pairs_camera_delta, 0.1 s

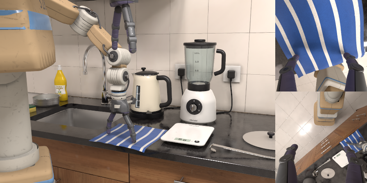R -37 -113 718, 1 98 20, -34 -18 92, 126, tips 0 -74 146, 0 74 147. L -68 170 1148, 3 98 21, 73 13 -67, 126, tips 0 72 146, 0 -71 147. Camera 1280, -2 -98 -20

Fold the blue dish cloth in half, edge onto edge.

R: position x=+0 y=+0 z=+0 rotation rx=+0.1 ry=+0.0 rz=+0.0 | L: position x=+8 y=-14 z=-14 rotation rx=+3.4 ry=+8.5 rz=+0.6 grip=-20 thumb thumb_x=+0 thumb_y=-11 thumb_z=+0 index index_x=+0 index_y=+11 index_z=+0
